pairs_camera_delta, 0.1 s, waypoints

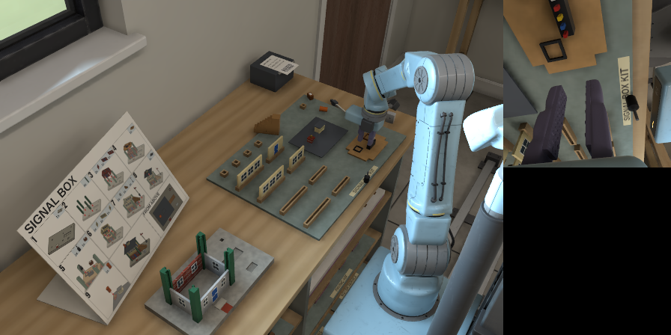R 339 -79 1531, 0 74 68, 80 41 -44, 20. Base. Camera 1062, 0 -73 -68

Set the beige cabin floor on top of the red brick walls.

position x=+26 y=-29 z=+23
